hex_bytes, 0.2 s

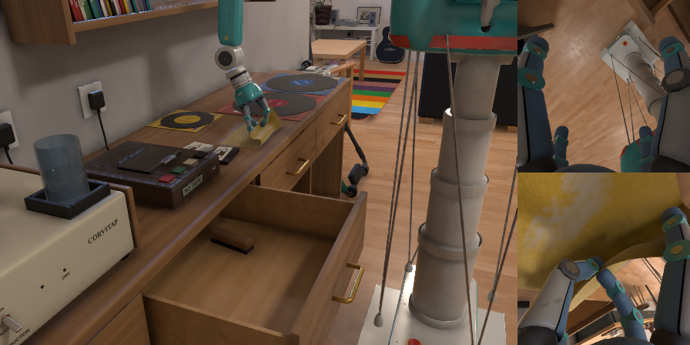R -2 421 1249, 41 89 -18, 82 -45 -36, 0, tips 0 -10 124, 75 0 122, 0 -1 115, -75 0 122. L 343 18 755, 0 100 0, -92 0 40, 126, tips 0 73 123, 73 0 123, 0 -73 123, -73 0 123. Camera 623, -1 42 91, 100 3 0

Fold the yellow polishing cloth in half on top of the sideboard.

7F473379372E803800FFF800800800800800800800800800800800800800800800800800800000800800800800800800800800800800800800
